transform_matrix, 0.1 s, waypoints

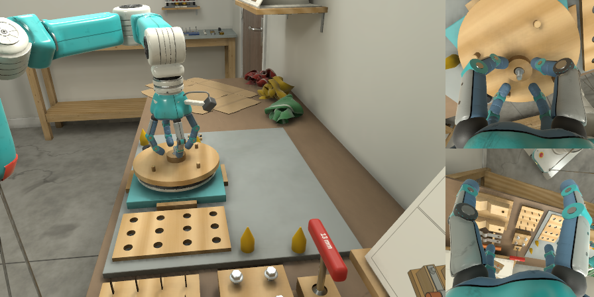R 404 -110 321, 0 0 -100, 0 100 0, 126, tips 0 -73 123, 72 0 123, 0 72 123, -72 0 123. L 362 381 97, 0 0 -100, 75 -66 0, 45, tips 0 29 123, 30 0 123, 0 -29 123, -29 0 122. Base. Camera 732 -188 425, -37 82 -45, 92 40 -2
right matrix: -1.000 0.000 -0.002 0.404 0.000 1.000 0.000 -0.110 0.002 0.000 -1.000 0.321; gripper: 0.126; thumb: 0.000 -0.073 0.123; index: 0.072 0.000 0.123; middle: 0.000 0.072 0.123; ring: -0.072 0.000 0.123
left matrix: 0.656 0.755 0.002 0.362 0.755 -0.656 0.002 0.381 0.003 0.001 -1.000 0.097; gripper: 0.045; thumb: 0.000 0.029 0.123; index: 0.030 0.000 0.123; middle: 0.000 -0.029 0.123; ring: -0.029 0.000 0.122
base: 0.000 0.000 0.000

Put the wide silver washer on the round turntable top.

right matrix: -1.000 0.000 -0.001 0.404 0.000 1.000 0.000 -0.110 0.001 0.000 -1.000 0.321
left matrix: 0.649 0.760 0.003 0.363 0.760 -0.649 0.000 0.380 0.003 0.002 -1.000 0.113; gripper: 0.049; thumb: 0.000 0.031 0.123; index: 0.031 0.000 0.123; middle: 0.000 -0.031 0.123; ring: -0.030 0.000 0.122
base: -0.001 0.000 0.001
